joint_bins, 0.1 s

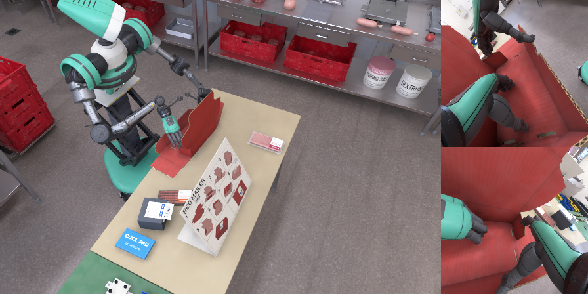R joints 45 25 -54 111 9 -102 84, 497 -78 863, 6 10 -99, 86 -51 1, 96, tips 19 -38 105, 19 129 107, 3 131 108, -13 131 104, -31 125 83. L joints 48 23 -42 80 71 -74 -51, 528 50 815, 2 -1 -100, -15 99 -2, 90, tips 14 8 124, 21 -97 125, 4 -97 124, -13 -100 122, -28 -98 106. Torso joints 249. Base. Camera 1261 -934 2119, -33 56 -77, 86 51 1

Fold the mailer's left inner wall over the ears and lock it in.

129 125 130 124 130 125 128 255 127 128 128 128 128 128 128 128 128 128 128 128 128 128 128 128 128 128 128 128 128 128 235 128 128 128 128 128 128 128 128 128 128 128 128 128 128 128 128 128 128 128
